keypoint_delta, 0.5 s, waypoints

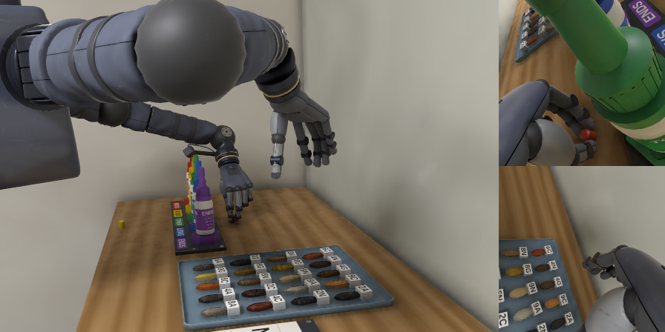R 69 158 856, 0 100 0, 57 0 82, 96, tips 15 -12 123, 21 106 124, 4 106 125, -13 107 122, -28 104 102. L -63 376 1338, 0 100 0, -33 0 94, 10, tips 15 -34 125, 24 -60 125, 6 -59 126, -10 -40 66, -22 -39 59. Base. Camera 395, -1 18 98, 100 5 0

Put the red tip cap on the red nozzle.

R500500500 L500502500504500490497500509t501488497i499505499m500506498r500499498l501500498 B500500500
